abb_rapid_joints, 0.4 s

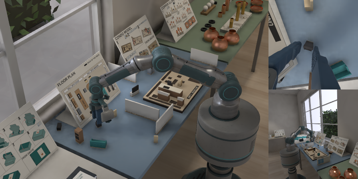R joints -34 57 62 0 61 -28, 621 394 52, 0 -1 -100, -88 47 0, 37. Torso joints 118. Base. Camera -416 1711 1463, 42 -69 -58, -86 -52 -1
MoveAbsJ [-33.9,57.2,61.9,-0.5,61.3,-27.9], vmax, fine, tool0;
g_MoveTo 37.5;
Set_torso [118.2];
Set_base [0.0,0.0,0.0];

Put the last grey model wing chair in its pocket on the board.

MoveAbsJ [-33.7,59.3,62.9,-0.6,57.8,-27.5], vmax, fine, tool0;
g_MoveTo 20.5;
